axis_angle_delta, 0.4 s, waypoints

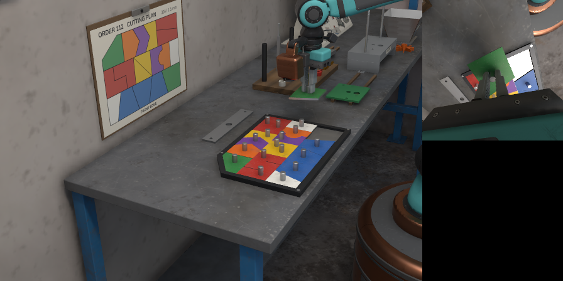R 461 129 900, 0 -1 -100, -93 37 0, 13. Base. Camera 187 1612 1465, 33 -84 -44, -94 -35 -4

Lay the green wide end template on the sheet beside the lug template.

position: -6.3 6.5 -4.7; rotation: 0.25 0.12 -0.96 1.9; gripper: 0.0
base: 0.0 0.0 0.0
